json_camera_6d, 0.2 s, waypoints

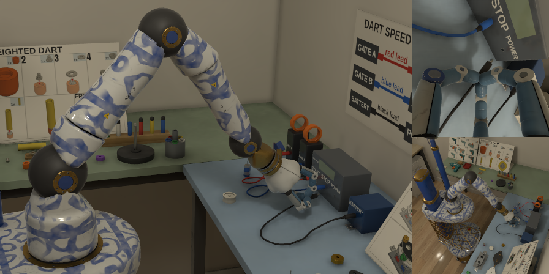R 250 151 1495, 65 56 51, 64 -4 -77, 1, tips 0 -10 132, 6 3 129, -7 6 132. Base. Camera 722, 3 -93 -37
{"arm": {"position": [0.250, 0.151, 1.495], "rotation": [0.414, -0.824, 0.387, 0.640, -0.038, -0.767], "gripper": 0.001, "thumb": [0.000, -0.010, 0.132], "index": [0.006, 0.003, 0.129], "middle": [-0.007, 0.006, 0.132]}, "base": [0.000, 0.000, 0.000]}

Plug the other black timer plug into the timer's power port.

{"arm": {"position": [0.270, 0.150, 1.502], "rotation": [0.476, -0.817, 0.325, 0.525, -0.033, -0.850], "gripper": 0.000, "thumb": [0.000, -0.003, 0.127], "index": [-0.001, -0.001, 0.125], "middle": [0.002, -0.001, 0.124]}, "base": [0.000, 0.000, 0.000]}
